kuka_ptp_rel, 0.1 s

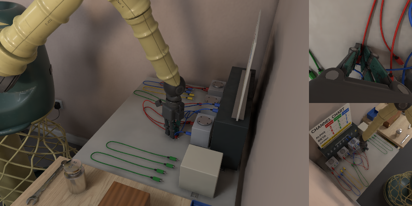R joints 136 17 -1 110 -28 -26 77, 685 -342 18, 0 0 -100, 90 43 0, 13. Torso joints 637. Base. Camera 401 -1113 709, 21 81 -55, 97 -26 0

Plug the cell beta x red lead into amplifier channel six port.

PTP_REL {A1 0.13, A2 -0.36, A3 0.07, A4 0.39, A5 0.13, A6 0.25, A7 0.26}
GRIP(6.8)
